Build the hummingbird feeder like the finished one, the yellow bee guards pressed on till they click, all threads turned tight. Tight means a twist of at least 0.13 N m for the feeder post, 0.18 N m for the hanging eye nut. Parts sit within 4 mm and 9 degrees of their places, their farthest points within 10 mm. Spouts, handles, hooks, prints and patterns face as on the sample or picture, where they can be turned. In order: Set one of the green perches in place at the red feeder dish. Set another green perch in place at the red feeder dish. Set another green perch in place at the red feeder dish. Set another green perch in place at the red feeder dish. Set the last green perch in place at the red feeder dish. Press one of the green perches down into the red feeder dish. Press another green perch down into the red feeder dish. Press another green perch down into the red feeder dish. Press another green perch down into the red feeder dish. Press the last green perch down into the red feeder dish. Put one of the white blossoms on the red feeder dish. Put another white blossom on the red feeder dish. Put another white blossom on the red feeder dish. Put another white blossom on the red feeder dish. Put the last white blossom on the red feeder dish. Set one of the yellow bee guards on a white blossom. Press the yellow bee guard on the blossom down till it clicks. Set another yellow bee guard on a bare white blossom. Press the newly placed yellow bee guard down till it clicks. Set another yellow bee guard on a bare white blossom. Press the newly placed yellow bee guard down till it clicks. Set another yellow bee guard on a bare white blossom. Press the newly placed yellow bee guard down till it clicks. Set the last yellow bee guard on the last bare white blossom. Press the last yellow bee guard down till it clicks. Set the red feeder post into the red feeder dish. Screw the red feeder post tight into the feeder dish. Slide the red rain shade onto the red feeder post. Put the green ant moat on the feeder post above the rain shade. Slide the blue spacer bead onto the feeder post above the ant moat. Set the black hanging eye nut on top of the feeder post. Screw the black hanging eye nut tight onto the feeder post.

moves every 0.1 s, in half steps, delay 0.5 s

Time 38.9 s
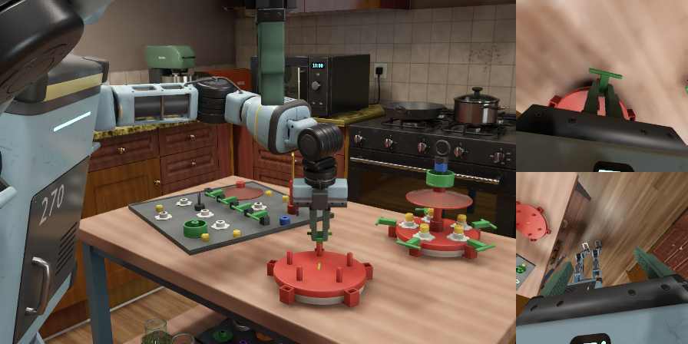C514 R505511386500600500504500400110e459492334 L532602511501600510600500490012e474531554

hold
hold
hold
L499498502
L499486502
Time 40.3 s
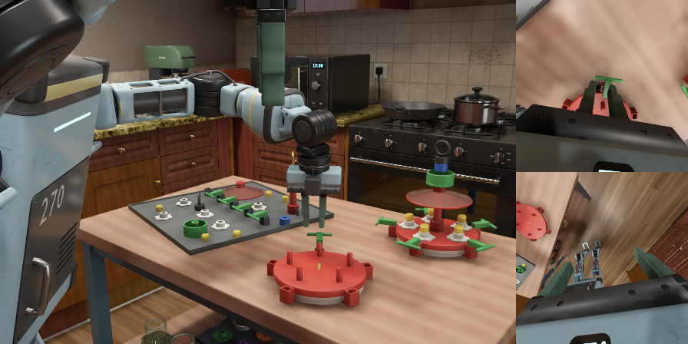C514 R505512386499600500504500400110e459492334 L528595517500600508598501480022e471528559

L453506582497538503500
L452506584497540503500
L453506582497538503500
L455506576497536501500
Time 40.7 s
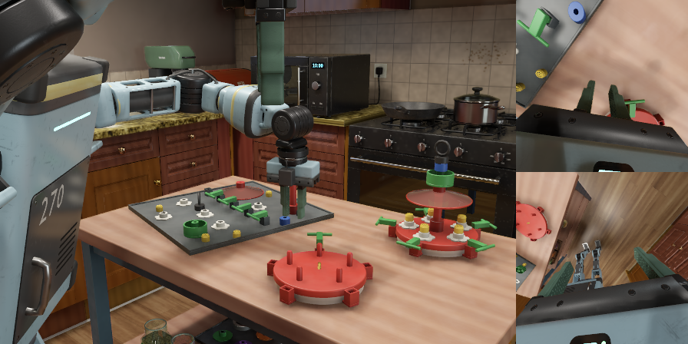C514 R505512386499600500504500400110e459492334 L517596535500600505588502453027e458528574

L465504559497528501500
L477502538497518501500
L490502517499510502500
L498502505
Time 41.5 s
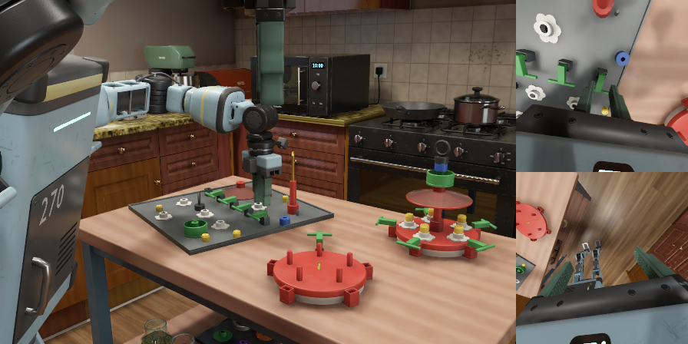C514 R505511386500600500504500400110e459492334 L500598564499600500557500418027e430530590

L500534500
L500534500501500498500
L502524501e505498498
L500516500
L500508500
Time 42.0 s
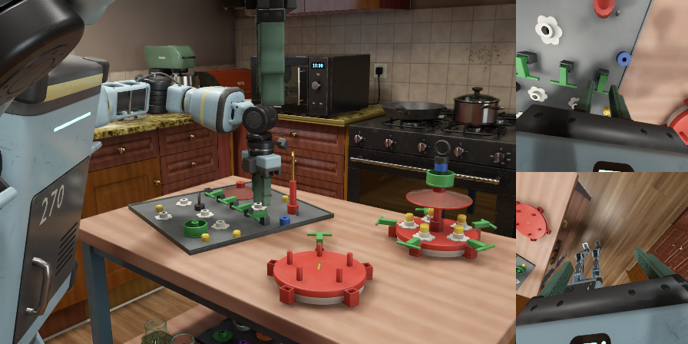C514 R505512386499600500504500400110e459492334 L500598564499600500556501417027e430531590

hold
hold
L500500500500500500473
hold
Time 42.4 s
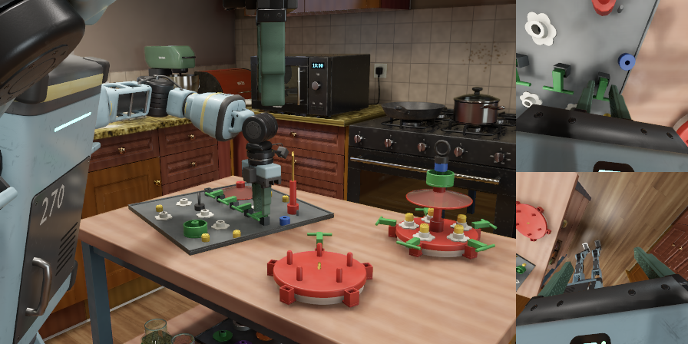C514 R505512386499600500504500400110e459492334 L500605564499600501556501417027e431532590

hold
hold
hold
hold
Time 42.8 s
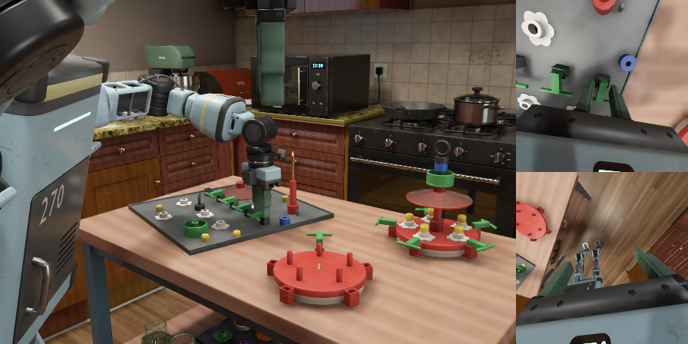C514 R505512386499600500504500400110e459492334 L500606564500600501556501417027e431531590

L500488500
L500470500
L501448498
L502432496
L503434479
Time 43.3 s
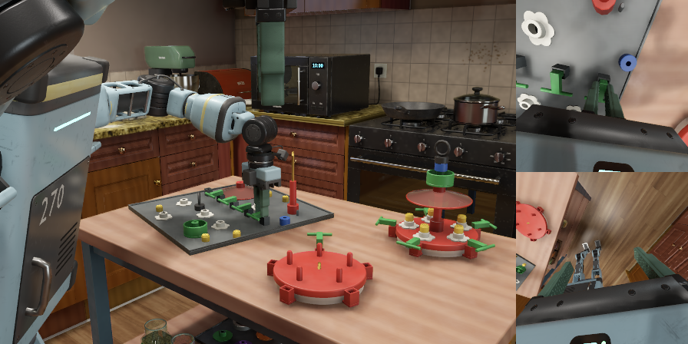C514 R505512386499600500504500400110e459492334 L500606564500600501556501417012e431531590

L504448456499498502500
L507472429499494502500
L510488408499494502500
L510498397499494502500e558488473
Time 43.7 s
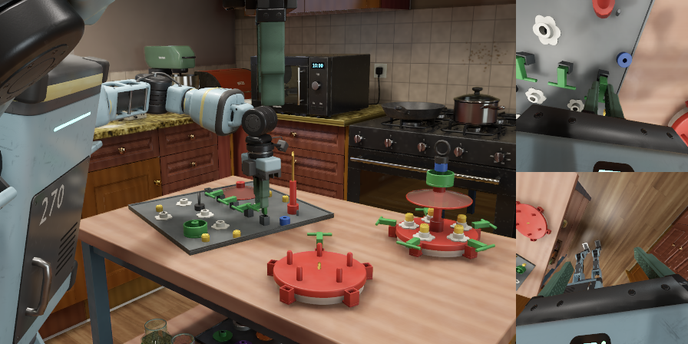C514 R505512386499600500504500400110e459492334 L500598564500600501556501417012e430530590

L512500394497492501500e563486467
L512500394497492501500e564490463
L509502395497492503500e564494458
L509502395497492501500
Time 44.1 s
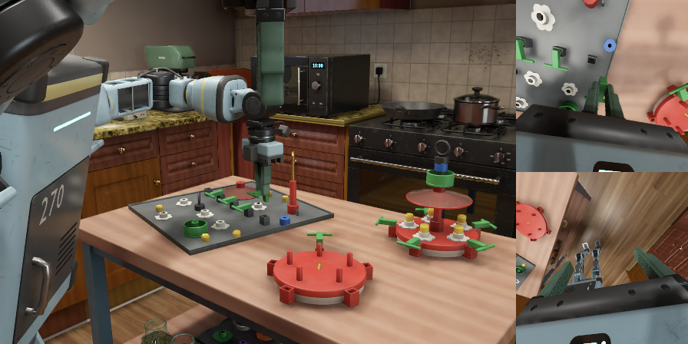C514 R505512386499600500504500400110e459492334 L501589552499600500559501419012e433528589

L511498396497492501500
L509500395499494502500
L511500396499494502500e564494434
L510502393497492501500e561494431
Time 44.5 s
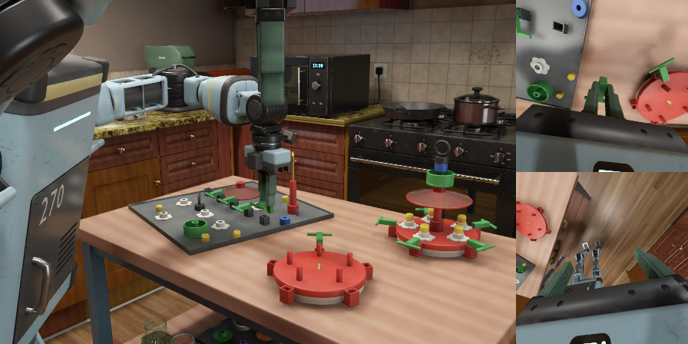C514 R505512386499600500504500400110e459492334 L504589530498600500563501422012e447525582

L511502396497492501500e556498428
L510504397499492502500e554502423
L511504396498492499500e549502419
L509510399497494501500e543506418
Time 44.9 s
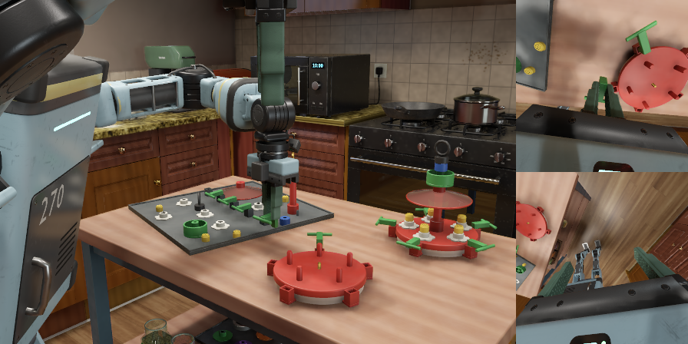C514 R505512386499600500504500400110e459492334 L506588507497600499567501426012e461525571

L511506406497494501500
L507504429
L502506455500496500500
L503502479
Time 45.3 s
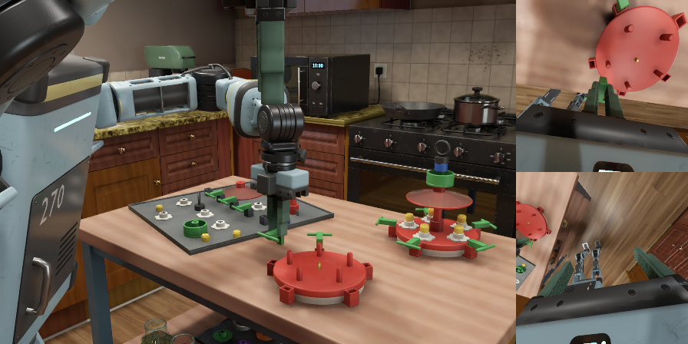C514 R505511386500600500504500400110e459492334 L509589485496600498571501430012e474524555

hold
L500500500
hold
L500504500
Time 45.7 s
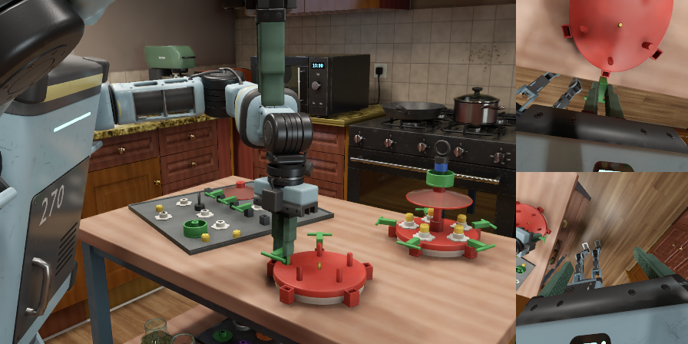C514 R505512386499600500504500400110e459492334 L511591467496600497574501433012e481526539

L500516500
L500528500
L500534500
L500532500
L500526500
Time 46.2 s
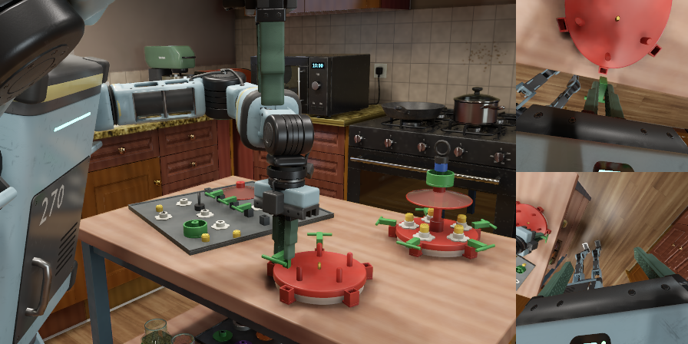C514 R505512386499600500504500400110e459492334 L511591465496600497575501433012e482526536

L500516500
L500512500
L500514500
L500514500
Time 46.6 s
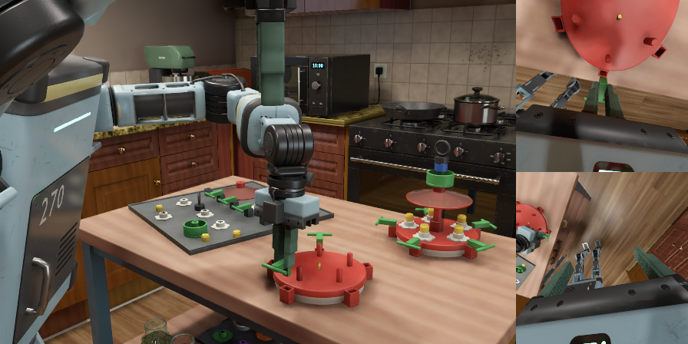C514 R505512386499600500504500400110e459492334 L511596465496600497575501433012e482529536

L500512500
hold
L500506500
hold
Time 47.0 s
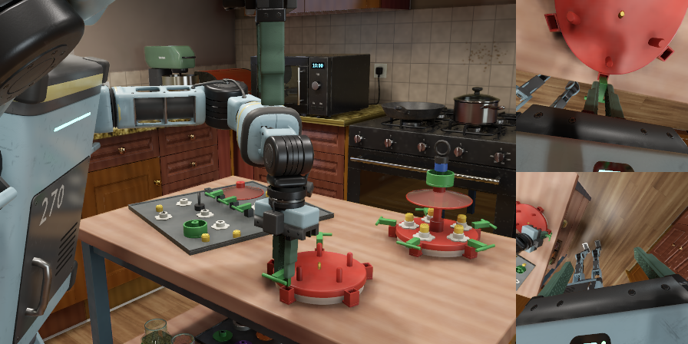C514 R505511386500600500504500400110e459492334 L511600465496600497575501433012e482531536

hold
L499502502
L499502502500502500510
Le501492498
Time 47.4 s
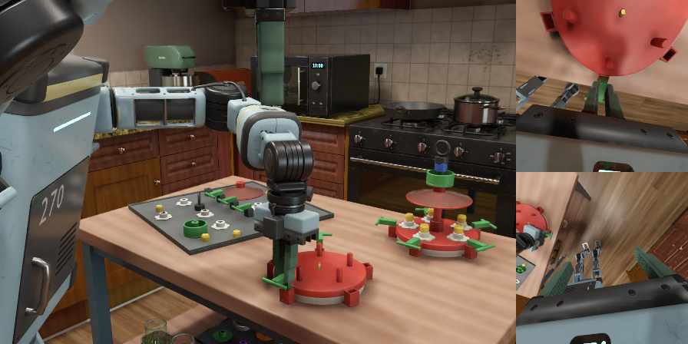C514 R505512386499600500504500400110e459492334 L511602465496600497575501433012e482532535

L500498500500500500500
hold
L500498500
L500488500
L500474504
L497462523
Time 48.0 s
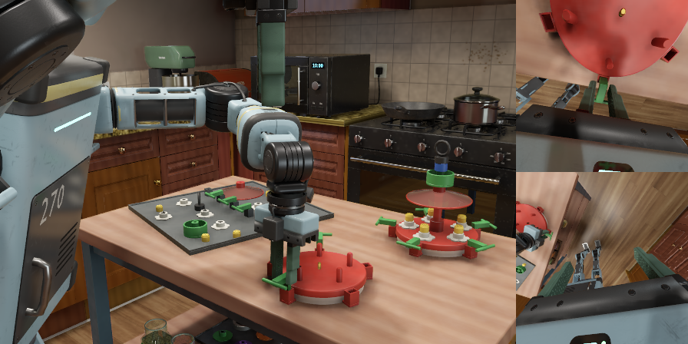C514 R505512386499600500504500400110e459492334 L511603465496600497574501433022e482532535

L491462544500502500500
L487476575500504500500
L481492597501506498500
L481500607501506498500e454492589
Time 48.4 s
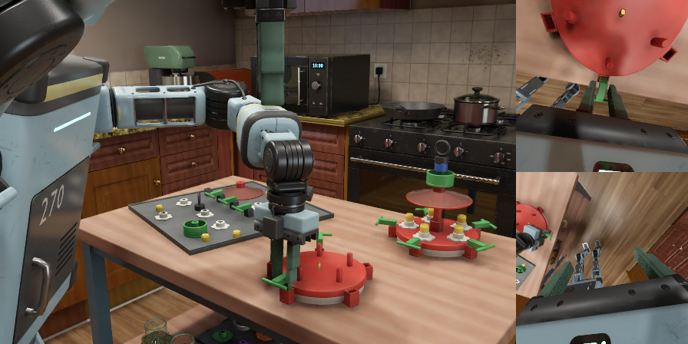C514 R505512386499600500504500400110e459492334 L511601465496600497574501433022e482531535

L480502609502508501500e447492586
L480504609502508501500e441498583
L481504607501506498505e437500579
L480508609503506499500e433504573
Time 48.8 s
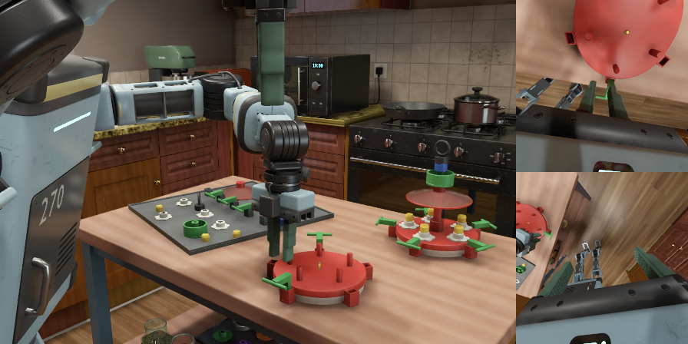C514 R505512386500600500504500400110e459492334 L509594474496600497573501432022e479528544

L480504609503506499500e429504567
L480504609501506498500e425504561
L480508609500506500500e423506556
L483504608502506501500e424504549
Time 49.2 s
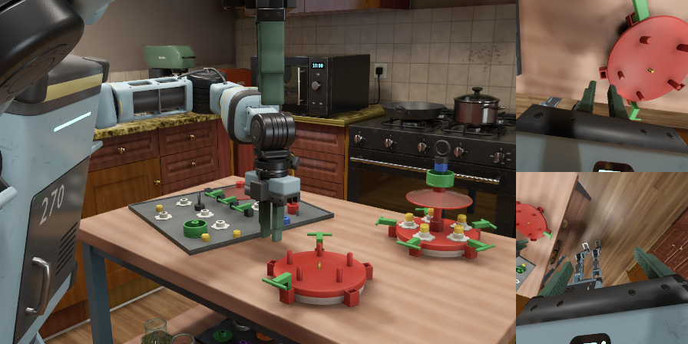C514 R505511386500600500504500400110e459492334 L505594498497600498569500428022e468526564

L480506609503506499500e424504543
L480506609503506499500
L480504609503506499500
L482504610503506499500
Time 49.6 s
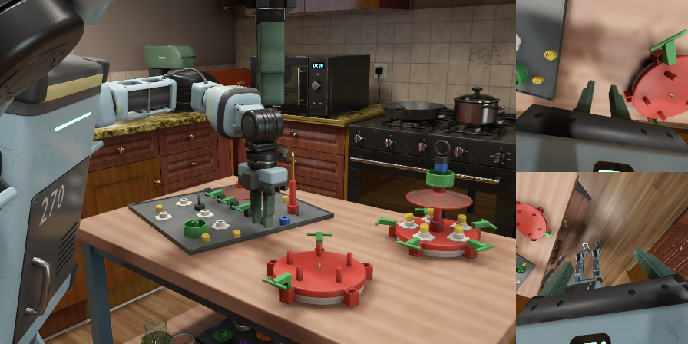C514 R505512386499600500504500400110e459492334 L500596521498600498566500425027e452527579

L481506607503508499500
L482506606
L482504599501506498500
L487502575
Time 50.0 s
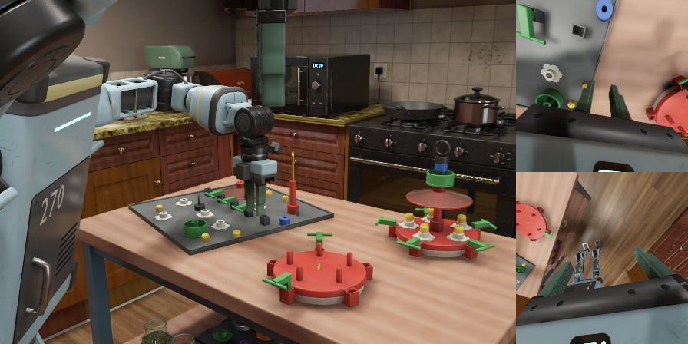C514 R505512386499600500504500400110e459492334 L496597545498600499563500422027e435529588

L492502549
L496502524502502501500
hold
hold
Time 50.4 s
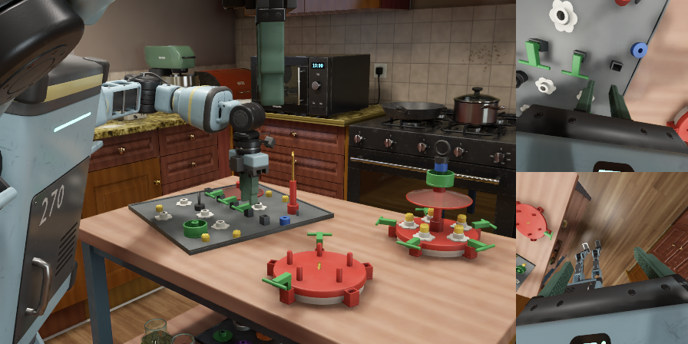C514 R505512386500600500504500400110e459492334 L492598568499600500559501419027e421531593

hold
L501518498
L501536498
L500536500
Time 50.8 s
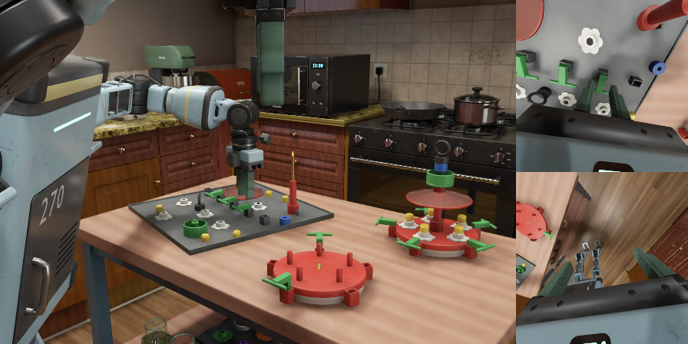C514 R505512386499600500504500400110e459492334 L489598580499600500557500418027e416531594

L502524501
L502514501
L500508500
L500504500
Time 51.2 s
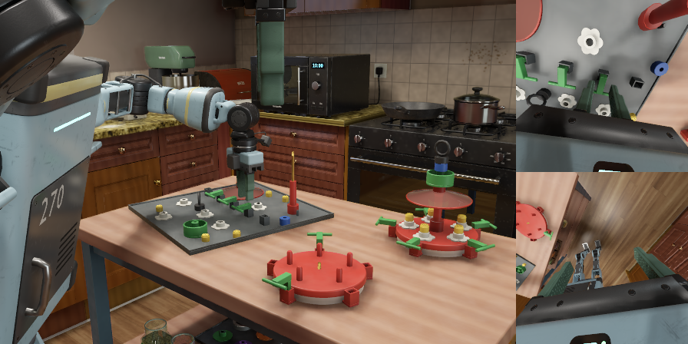C514 R505511386500600500504500400110e459492334 L489601580499600500557501418027e416531594

L500502500
hold
L500500500500500500473
hold
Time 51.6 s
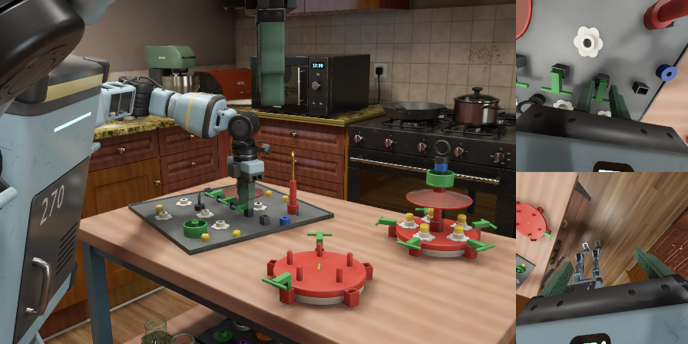C514 R505512386499600500504500400110e459492334 L490606580499600500557501418027e417532594

hold
hold
hold
hold
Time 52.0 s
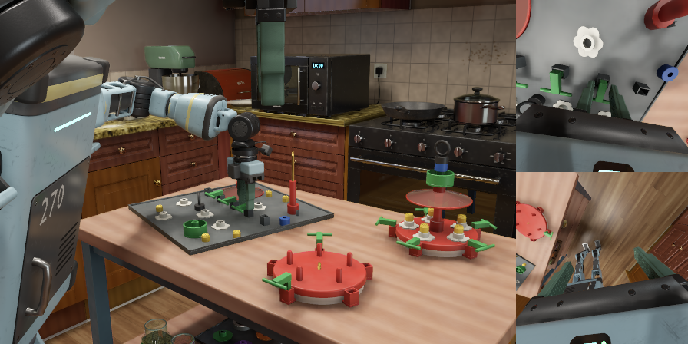C514 R505512386499600500504500400110e459492334 L490606580499600500557501418026e417532594

L500486500
L500470500
L501446498
L503432493500496500500
L512438473500490500500
L521456448500482500500e528486495
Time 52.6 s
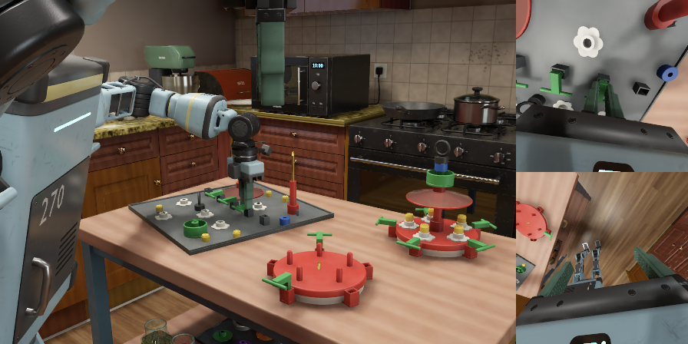C514 R505512386499600500504500400110e459492334 L490606580499600500557501418012e417532594

L534476423498472499500e551484490
L541490407498466499500
L544498399497464501500
L545498398496464500500
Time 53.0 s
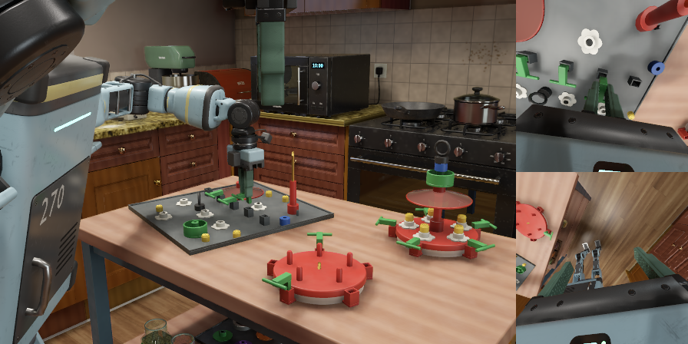C514 R505511386499600500504500400110e459492334 L490596579499600500557501418012e416531594

L543500399496464498500
L542500400498462499500
L544498399497462501500e579488454
L544498399497464501500e577486449
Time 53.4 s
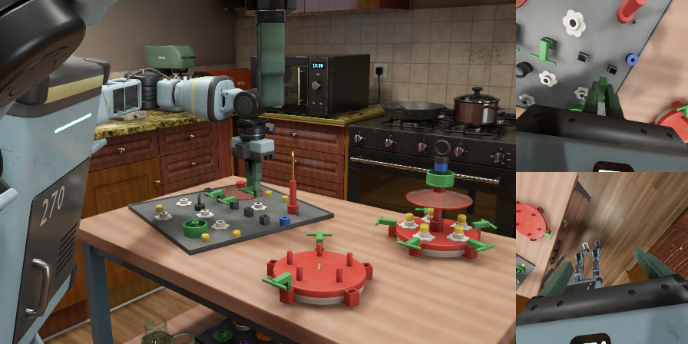C514 R505512386499600500504500400110e460493334 L496590564500600500572500430012e425528592

L544498399498464499500e575490444
L542502400498462499500e572498440
R500500500 L544498399498462499500e571496433
L544498399497464501500e566496431
